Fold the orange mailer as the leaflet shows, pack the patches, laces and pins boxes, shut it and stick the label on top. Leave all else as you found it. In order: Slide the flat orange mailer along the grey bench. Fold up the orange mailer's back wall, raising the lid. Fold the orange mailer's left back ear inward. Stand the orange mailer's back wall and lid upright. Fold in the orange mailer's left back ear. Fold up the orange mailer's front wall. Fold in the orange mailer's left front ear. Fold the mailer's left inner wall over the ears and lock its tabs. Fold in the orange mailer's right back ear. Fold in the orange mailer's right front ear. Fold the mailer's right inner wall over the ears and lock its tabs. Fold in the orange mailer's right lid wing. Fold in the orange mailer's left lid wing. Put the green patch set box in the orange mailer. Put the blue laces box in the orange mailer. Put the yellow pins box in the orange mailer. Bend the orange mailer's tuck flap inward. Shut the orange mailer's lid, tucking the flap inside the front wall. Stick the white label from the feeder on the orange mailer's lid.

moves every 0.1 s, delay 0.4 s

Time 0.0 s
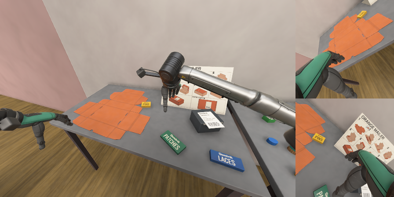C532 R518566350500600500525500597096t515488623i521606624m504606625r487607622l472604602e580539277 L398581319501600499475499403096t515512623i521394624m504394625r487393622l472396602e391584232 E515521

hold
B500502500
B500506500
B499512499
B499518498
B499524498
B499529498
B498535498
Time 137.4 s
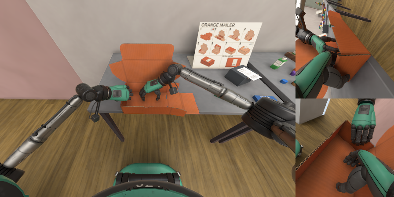C551 R503613341500600502400500499063t514509624i520586625m504587625r488589621l473589609e589563287 L468608341497579562400499497005t515464623i521444624m504443624r488443621l472443609e398583247 E500543

L501514502t505491498
L500513502m500501500
L500513501t506490497r499499500l499500500
Li500502499m500500501l500501500
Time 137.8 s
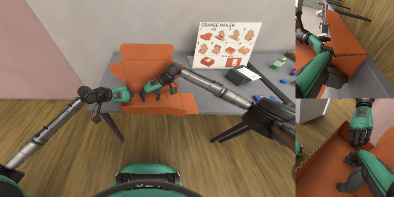C551 R503613341500600502400500499063t513509624i520586625m504587625r488589621l473589609e589563287 L468611341497578562400499497006t509465623i521444624m504444623r488443621l472444609e398583246 E500543

hold
L500511502l501500500
hold
R503512498 L500509501
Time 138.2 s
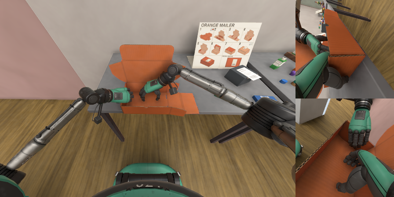C551 R503613341500600502400500499063t513509624i520587625m504587625r488589621l473589609e589564287 L468612341497579562400499496006t510465624i521444624m504444624r488442621l472444609e398584246 E500543

R503510498 L500505501
R502508496 L500503499
R502508493 L500503496
R502508489 L500503492
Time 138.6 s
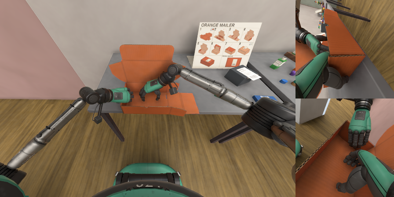C551 R503613341500600502400500499063t513509624i520587625m504587625r488589621l473589609e589563287 L468612341497579561400499496006t510465623i521445624m504443625r488442621l473444610e398584246 E500543

R502508488 L500503490i500503499m500502499l500501499
R502509489 L500503491t502494499i500502500m500501500l500501500
R502512493 L500503494t500499500i500501500m500501500l500500501
R502514496 L499502497t500501500i500499500m500499500r500499500l500499500
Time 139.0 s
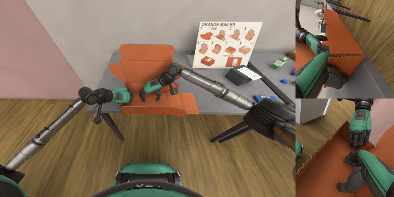C552 R503612339500600502400500499063t512509624i520587625m504588625r488589621l473589609e590563286 L468612340497579561400499496006t511465623i521444624m504443625r488442621l473443610e398583245 E500543

L499500499t500501500i500498500m500498500r500498500l500498500
L499498500t500502500i500497500m500497500r500497500l500497500
L499497501t500503500i500497500m500497500r500497500l500497500
L500498501t502508500i500492500m500491500r500492500l500490500
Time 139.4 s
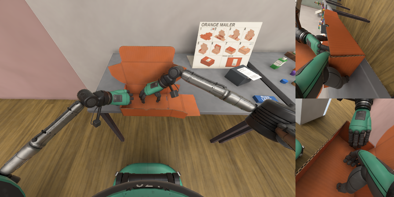C551 R503613337499600502400499498063t512508624i520587625m504587625r488589621l473589609e591564285 L468612337497579561400499496008t511466624i521444625m504443625r488442621l472443610e397583243 E500543

Lt503513500i500486501m500487500r500489501l500485500
Lt503516500i500482501m500483500r500484501l500482500
L500500501m500487500l501487499
L500498502496500499500t501507500i500493500r500492500l500492499
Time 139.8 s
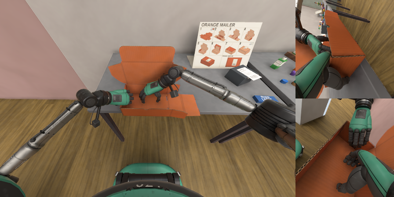C551 R503613337499600502400499499063t512508624i520587625m504587625r488589621l473589609e591564285 L468611337497579561400499497014t511469624i521440625m504439625r487438621l472440610e396583243 E500543

L499493503489501498500
L498489504484503498500
L497488504481503497500
L498488504480503497500
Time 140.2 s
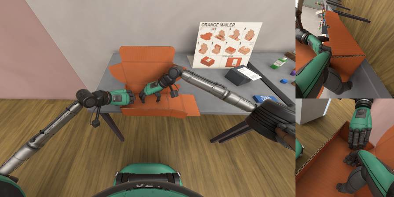C551 R503613337499600502400499499063t512508624i520586625m504587625r488589621l473589609e591564285 L468611337497579561400499497049t514485624i521422626m504421625r487422622l473420609e396583243 E500543

L498487504480503497500
R502508496 L499482502481502498500
R502497496 L499473496482501501500
R503480497e506490503 L500467491484500504500
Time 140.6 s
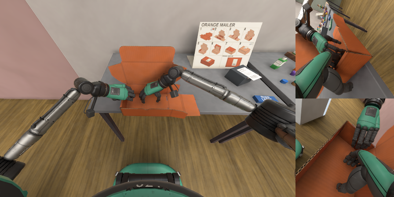C551 R503613337499600502400499498063t512508624i520586625m504587625r488589621l473589609e591564285 L468607337503591542400503500052t515487624i521420625m504419625r487420622l473417609e397581251 E500543

R504461499t502498500i500501500e508482505 L501468489487500505500
R512455499500501501500 L506477492491500504500t500504500i500495500m500496500r500495500l500495500
R525463498500503502500t500499500 L515489498495500502500t500508500i500492500m500492500r500492500l501495500
R540477498500505503500 L528500502496500500500
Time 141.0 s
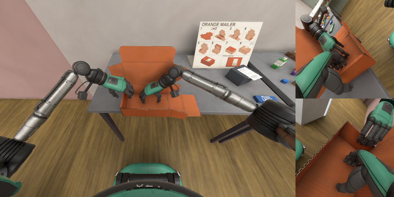C552 R504611335500600501400500498065t514507625i521587625m504588625r488589621l473589609e592564284 L468598335505598517400504502052t515487624i521420625m504419625r487420622l472417609e400578261 E500543

R551486498500507503500 L541505505495499500500
R556491497500507504500 L543511506495499500500
R557492497500507504500 L532521504497500500500
R557492497500507503500 L516532502
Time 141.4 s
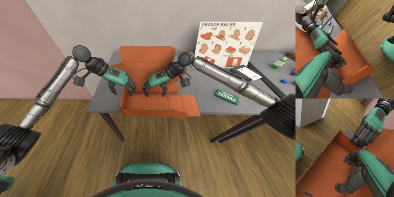C552 R511595335498600502400498501067t515506625i521588625m504588625r488589621l473589609e598557284 L472590332500600506400500502063t515492624i521414626m504414625r487413622l473413609e403574269 E500543

R556491497500507503500e528481465 L505539500
R556491496500507503500 L501539500
R557491497500508504500 L500535499
R550494497500507503500 L500527500
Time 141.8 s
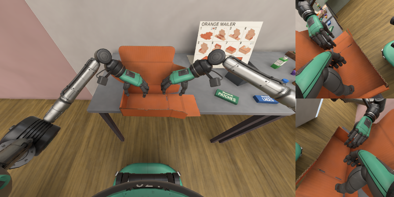C552 R533591334492600503401492511067t515505625i521588625m504588625r488589621l473589609e612553271 L486596334500600500400500502068t515495624i521412625m504412625r487412622l473412609e413576276 E500543

R535496499500504502500 L499520500
R518497499500502501500 L499512500
R507500500
Lt501500501i499498500
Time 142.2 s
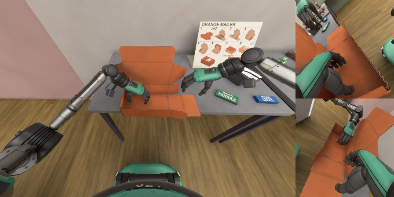C552 R556588333488599504403487522067t515505625i521588625m504588625r488589621l473589609e623546256 L487611334500600500400500502068t515495624i521412625m504412625r487412622l473412609e414580272 E500543

Lm500499501
hold
hold
R499500502
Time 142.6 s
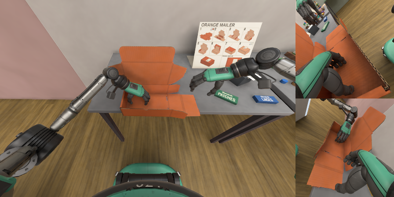C551 R563587333486599505404485524067t515505625i521588625m504588625r488589621l473589609e625542252 L487613335501600501400501502067t514495624i522413625m504412625r487412622l473412609e415581272 E500543

R499501503 Lt501500500i499497500
R499501503
hold
Lm500498501
Li499497500
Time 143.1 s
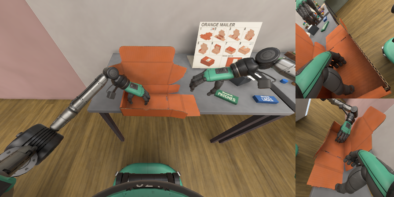C551 R563587333486599505404486524067t515505625i521588625m504588625r488589621l473589609e625543252 L487613335501600501400501502067t515495625i521413625m504412625r487412622l473412609e415581272 E500543

hold
Rt513507501i501508499m500503501r500501500 Lt501500500
Rt542529495i502520496m500514501r499509500l499504499
Rt554554479i504541483m500542494r498520498l496512495
Rt538571461i504540479m500550485r497541487l491523487
Rt496572454i503526483m501540481r496543479l490526481 Lt502500501m499498502
Rt483546469m501520486r497530481l492520482
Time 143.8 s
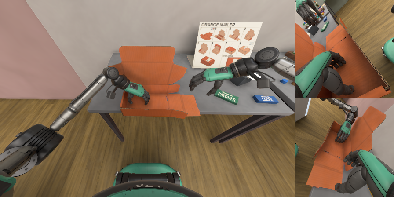C551 R563587334486599505404486524067t518507625i521590625m504589625r488589621l473589609e625543252 L487613335501600501400501502068t515495624i521412625m504412625r487412622l473412609e415581272 E500543

Ri501508492m500510491 Li500498500m499497502
Rt492504498m500506494r499505495 Li501501500
R501502503t497501501m500504496 Lt501501500i501500500m499497501l499497500
R513514509500505500500t499500500 Lt501496500i500502500m499500500
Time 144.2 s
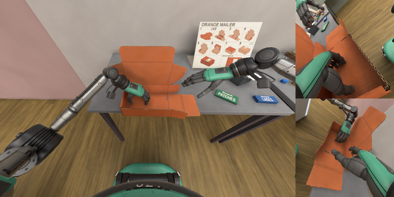C551 R563587334486599505404486524040t574583588i525636605m504641613r484631610l464612597e625543252 L487613335501600501400501502068t515495624i520411625m504412625r487412622l473412609e415581272 E500543

R527529518500510500500m500501499 Lt501491500i500504500m500501500
R528536527500510500500 Lt501489500i500506500m500503500
R519536534500508500500 Lt501490500m500502500
R506533541 Lt501492500i500504500
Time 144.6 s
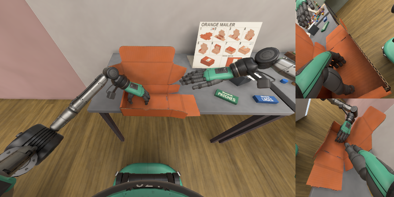C551 R563587334486599505404486524029t555604575i526643597m504652603r482645598l460622586e625543252 L487612335501600501400501502068t515495625i521410625m504413625r487412622l473411609e415581272 E500543

R496531543 Lt501493500m500501500
R486529535500500499500e477518532 Lt500495500i500503500
R481528521 Lt500496500i500502500
R484521503 Lm500500501
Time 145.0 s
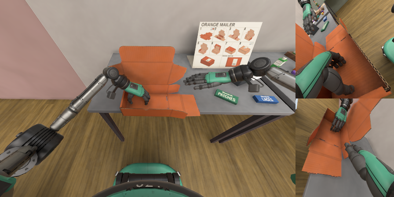C551 R573599344486599506408485536029t555604574i526643597m504653602r482645598l460622586e623548255 L487613335501600501400501502068t515495625i521411625m504413625r487412622l473409609e414581272 E500543

R490515489 Lt500497501
R497507481497496500500
R499502479493490501500 Lt500498501
R497499481490486501500i501500500 Lt500498500
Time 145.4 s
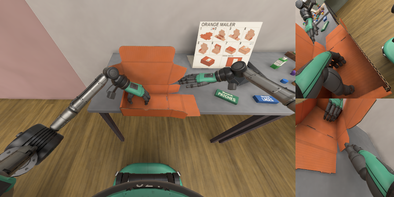C552 R569611357487599506408486538029t555604574i526644597m504653602r482645598l460622586e614556267 L487613334501600501400501502068t515495624i521411625m504413624r487412622l473409609e415581272 E500543

R492498484488486500500 Lt500496500i500502501
R487496482485492498500i501500499 Lt501493500i500504501m500501501
R483494477483499496500i502500499 Lt500494500i500503500
R479490474483504494500 Lt500495500m499500500
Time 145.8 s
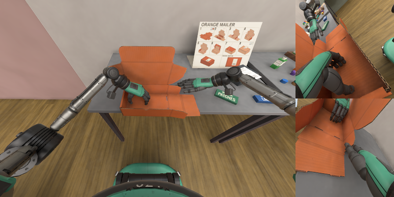C551 R566615350487599501406487532029t555604574i526644597m504653602r482645598l460622586e615557265 L487613335500600501400500502068t515495625i521411625m504413625r487412622l473409609e414581272 E500543

R477487474484507493500i503499501 Lt500496500i500502500
R475487477489510491500 Lt500497500
R472489479494513490500i502499501
R469491483498514489500i500501499e507489495
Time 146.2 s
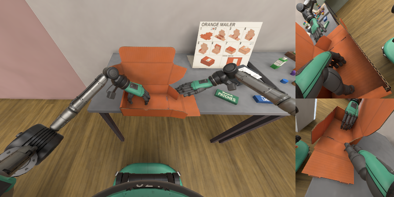C552 R562613341490598481403494523029t555604574i525643597m504653602r482645598l460622586e613556268 L487612335501600501400501502068t515495624i521411625m505413625r487412622l473409609e415581272 E500543

R466492487500515489500i499501499 Lt500498501
R463495493502514489500m502501499
R460500497504512489500 Li500501500
R459504503504509490500
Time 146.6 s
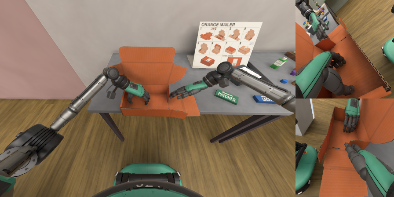C551 R553608330498594466407511536029t555604574i528642598m503653602r482645598l460622586e615553266 L487613335501600501400501502068t515495624i521412625m504412625r487412622l473409609e415581272 E500543

R460507507504507491500
R470507508503505493500r501499501 Lt501497500
R482505506502503496500m499500500
R493502504r500501499l500501499 Lm500500501
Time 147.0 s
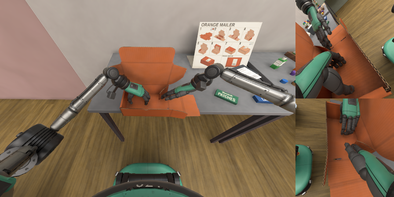C551 R539606325507595468419524554029t555604574i527643597m505653603r482645598l460622586e614552269 L487613335500600501400500502068t515495625i521412625m504413625r487412622l473409609e415581272 E500543

Lt500498500
R499501502500500500500l499503497
Rr499502498l499503497
Rr499501498l499502497 Lt500498500
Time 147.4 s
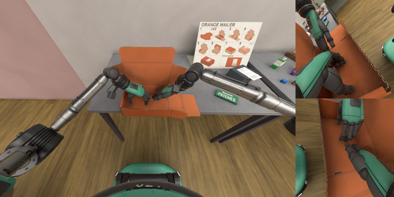C551 R527608327514595472426529561029t555604574i527643597m505654602r483643599l461621587e607555277 L487613335500600501400500502068t515495624i521412625m504412624r487412622l473409609e415581272 E500543

Rl499503496
Rr499503496 Lm500499501
Rr500503496l499503496
R502500502
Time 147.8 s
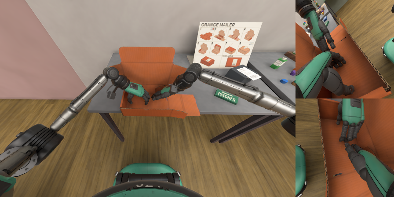C551 R526609327514595472427529562029t555604574i527643597m504654602r483644599l461622587e606556278 L487613335501600501400501502068t515495624i521412625m504413625r487412622l473409609e414581272 E500543

R511498501499498502500r500500499l499503495
R523494498497496505500r500499500
R531487496496494507500l498502498
R531479496497494508500r500504495l498503496
R521467497498496505500l499499501e515483488
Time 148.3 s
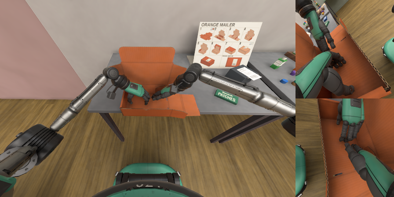C551 R526609327514595472427529562029t555604574i527643597m504654602r483643600l461622586e606555277 L487613335501600501400501502068t515495624i521412625m504413625r487412622l473409609e415581272 E500543

R510458496499498503500l501498503e510482494
R506464490502497503500l501497504
R510479481506494505500
R515497471509491508500
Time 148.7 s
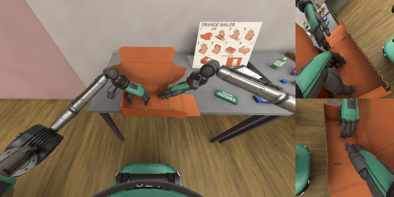C551 R538602325507595469420524555029t555604574i527643597m504653602r483641602l459626581e613552271 L487613335501600501400501502068t515495624i521412625m504413625r487412622l473409609e414581272 E500543

R518509465511489510500
R519515462512489510500
R520516462512488510500
R520517462512488510500
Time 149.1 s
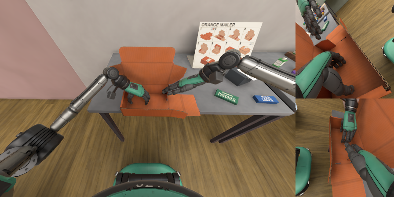C551 R541590320504597476415516551029t555604574i527643597m504653602r483642601l460623585e619546264 L487613335501600501400501502068t515495624i521412625m504413625r487412622l473409609e415581272 E500543

R520518463511488510500
R517521467511489509500
R513524474510491508500
R507531483506494505500
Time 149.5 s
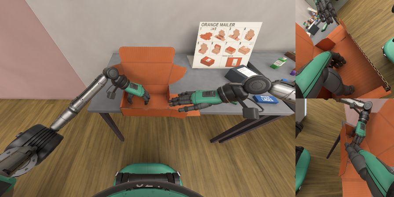C551 R549595304492599492407495537029t555604574i527643597m504653602r483642601l460622585e628535242 L487613335501600501400501502068t515495624i521412625m504413625r487412622l473409609e414581272 E500543

R502536492502497502500
R498537500
R499533508
R505520520500498499500
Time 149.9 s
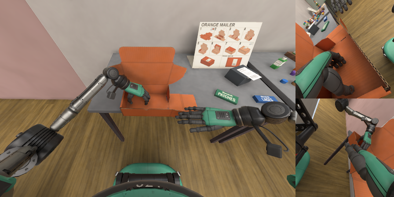C551 R554603293480598505405480523029t555604574i527643597m504653602r483642601l460622585e629522227 L487613335501600501400501502068t515495624i521412625m504413625r487412622l473409609e415581272 E500543

R512506531500496498500
R515496538499495497500
R515493540499494496500
R512491540501493495500
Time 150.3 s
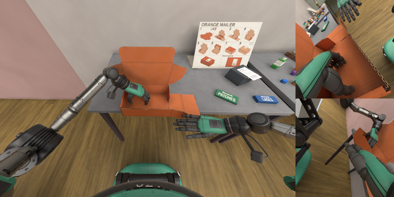C551 R555618293478597506405478520029t555604574i527643597m504653602r483642601l460622585e629529232 L487613335501600501400501502068t515495624i521412625m504413625r487412622l473409609e415581272 E500543

R507491539503492493500l499500500
R500490538505490490500
R494490537507489487500r497503496e491512530
R489489534508488487500r497503495
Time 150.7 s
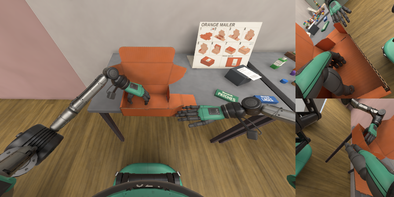C551 R561617307482598504402482512029t555604574i527643597m504653602r483642601l461622585e629536239 L487613335501600501400501502068t515495624i521412625m504413625r487412622l473409609e414581272 E500543

R485489530507488487500r499503496
R479490525503488486500
R473490522499488485500r501500500
R468492519497487484500
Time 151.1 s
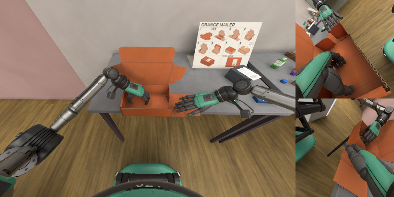C551 R561613322496599510400496496029t555604574i527643597m506653602r483642601l460622585e625543250 L487613335501600501400501502068t515495624i521412625m504413625r487412622l473409609e414581272 E500543

R464495516497487484500m499501499
R463497509498487485500m499501499r499504495e468501541
R464498501499487487500r499504495
R474499497500489490500i499500501l500501499
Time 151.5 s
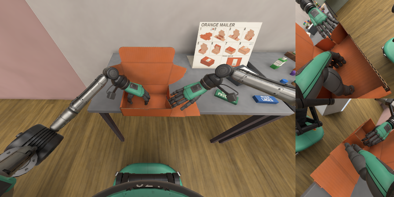C551 R552608332513598514404516479029t555604574i527643597m505653603r483642602l460622585e618547265 L487613335501600501400501502068t515495624i521412625m504413625r487412622l473409609e414581272 E500543

R484500496500493493500
Rt502500500i500501499
R497501498499499499500m501500500
Rt500501499
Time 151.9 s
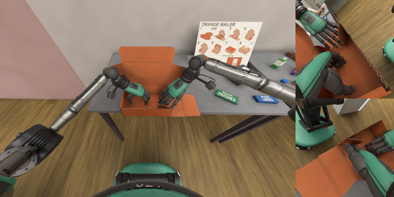C552 R540607335528595516413532463029t555604574i527642598m504654602r483642601l460622586e606548281 L487612335501600501400501502068t515495624i521412625m504413625r487412622l473409609e415581272 E500543

R500502500500500501500
R507502502500503504500
R515501505500507507500t502500498
R518491506500509508500
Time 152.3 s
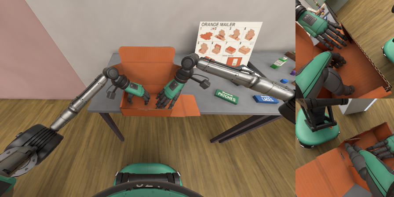C552 R537606334533593518418538457030t555603576i527643597m504654602r483642601l460623585e602548285 L487613335501600501400501502068t515495624i521412625m504413625r487412622l473409609e414581272 E500543

R516477506500508507500t500500499
R509460504500504505500t499500501
R503451502t499500501
R499464501
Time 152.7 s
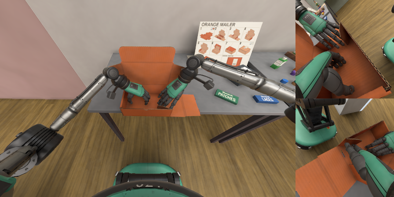C552 R539606334530594517414534461029t556604574i526643597m505654602r483642601l460623585e605548282 L487613335501600501400501502068t515495624i521412625m504413625r487412622l473409609e415581272 E500543

R499485501
hold
hold
hold
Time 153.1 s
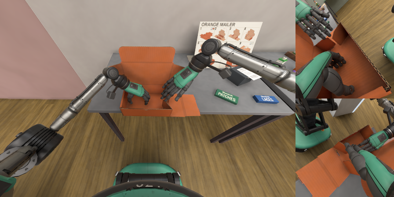C551 R543590336524596516410528467030t556604574i527644597m505654602r483642601l460623585e609544279 L487613335501600501400501502068t515495624i521412625m504413625r487412622l473409609e414581272 E500543

hold
hold
hold
R495499499499508503500e504497496
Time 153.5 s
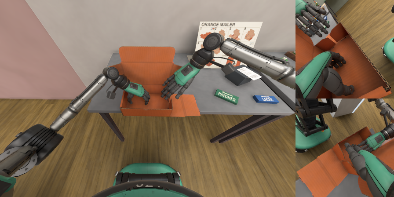C551 R543588335524596515410528467030t555604574i527644597m505654602r483642601l460623585e609543280 L487613335501600501400501502068t515495624i521412625m504413625r487412622l473409609e414581272 E500543

R490498496499515506500
R488497494500518508500
R489497493500518509500
R489496494500518509500
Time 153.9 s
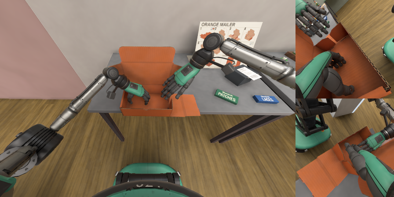C551 R543588335524596515409527468030t555604574i527644597m505654602r483642601l460623585e609543280 L487613335501600501400501502068t515495624i521412625m504413625r487412622l473409609e414581272 E500543

R488497494500518508500
R488497494500518508500
R488497493500518508500
R488497493500518509500
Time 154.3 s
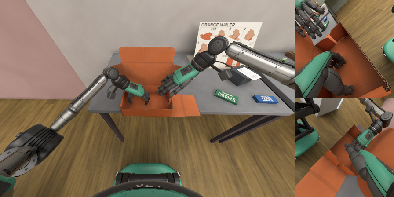C551 R538587332516598509402516492030t555604574i527644597m505654602r483642601l460623585e612543276 L487613335501600501400501502068t515495624i521412625m504413625r487412622l473409609e415581272 E500543

R488498493499518509500
R489497493499518508500
R489497494500518508500
R489497495500517508500
